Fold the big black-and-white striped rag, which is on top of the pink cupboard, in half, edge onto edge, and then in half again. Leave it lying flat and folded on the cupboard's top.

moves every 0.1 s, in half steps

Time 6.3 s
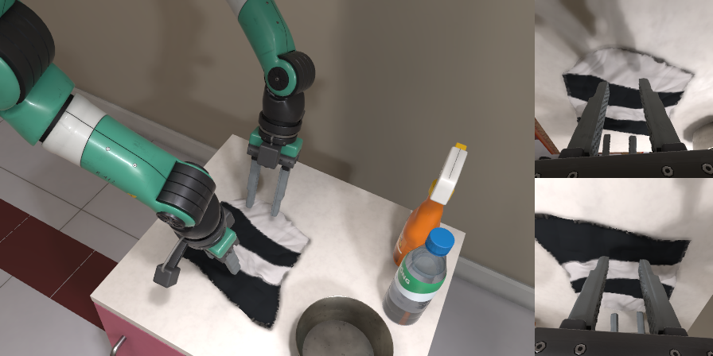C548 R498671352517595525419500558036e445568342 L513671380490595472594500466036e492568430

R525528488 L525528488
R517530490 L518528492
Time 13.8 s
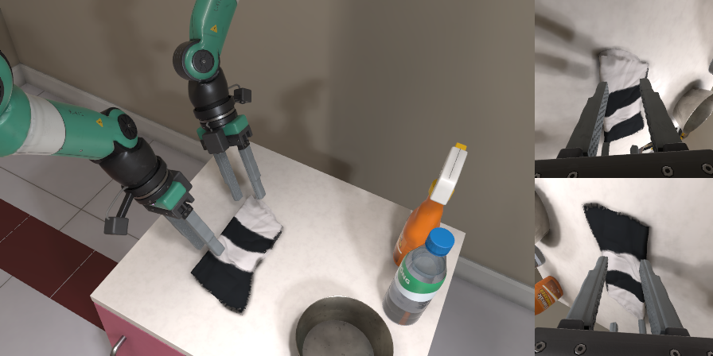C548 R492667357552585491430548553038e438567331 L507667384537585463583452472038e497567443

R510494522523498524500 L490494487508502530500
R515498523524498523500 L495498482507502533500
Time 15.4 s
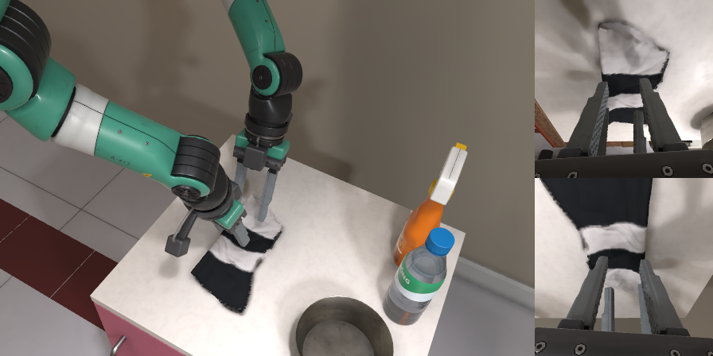C548 R501669365520594528419500559038e445568342 L507669376489594468594500466038e490568432

B500504487
B500505479
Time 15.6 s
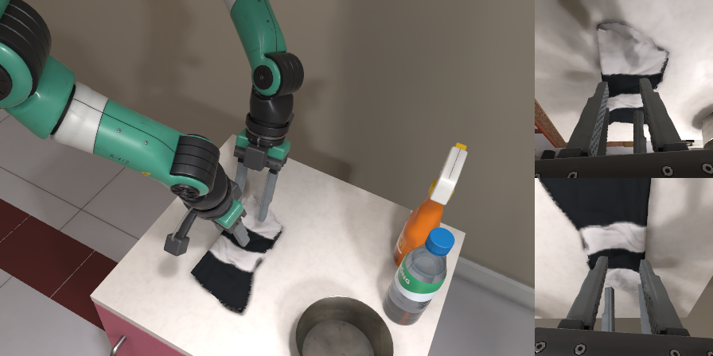C548 R501669365520594528420500560038e445568343 L507669376488594468593500464038e491568433

B500507471
B501509463
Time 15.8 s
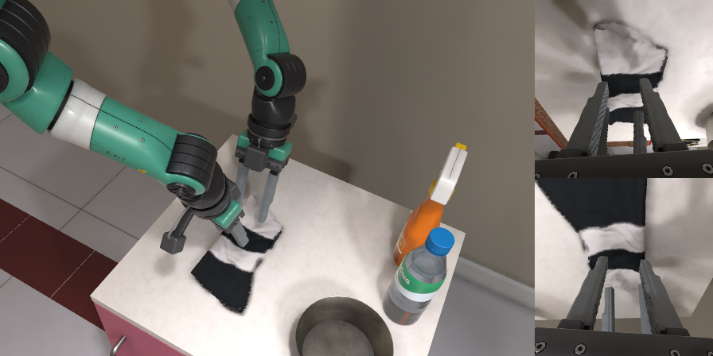C548 R501669365522594527423500564038e444568345 L507669375486594469592500460038e494568433

B501512456
B501513450
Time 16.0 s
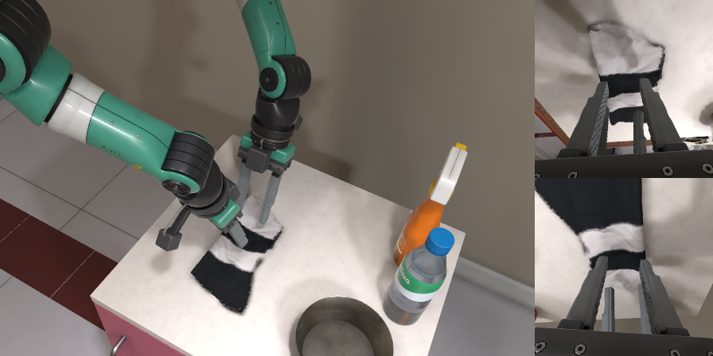C548 R501669365523594525427500568038e443568348 L508669375485594470589500454038e498568433

B501515444
B501516437
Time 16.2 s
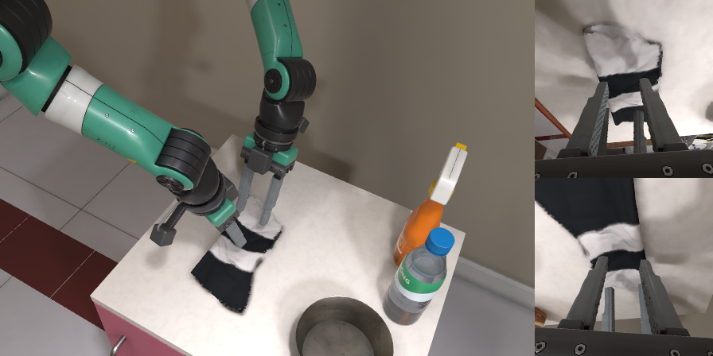C548 R500669365525594523433500574038e441568353 L508669374482594471585500447038e503568433

B502518432
B502519427
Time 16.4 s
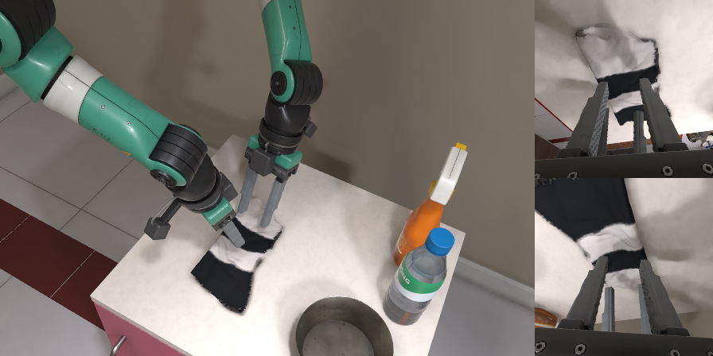C548 R500669365527594521440500580038e440568358 L509669374479594473579500439038e509568433

B502520423
B502520419
